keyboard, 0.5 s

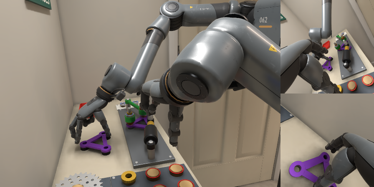R -182 349 629, 0 100 0, -97 0 -25, 89, tips 17 -7 123, 28 97 126, 6 99 125, -13 42 57. L 36 205 424, -12 94 31, 35 34 -87, 96, tips 17 13 122, 29 -106 123, 6 -107 125, -13 -40 67. Base. Camera 395, -2 31 95, 100 5 0

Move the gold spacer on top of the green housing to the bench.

R> d15 r68 w13 k1 z7 thumb 0 -5 -1 index 1 5 -1 middle 0 6 0 ring 0 -1 8
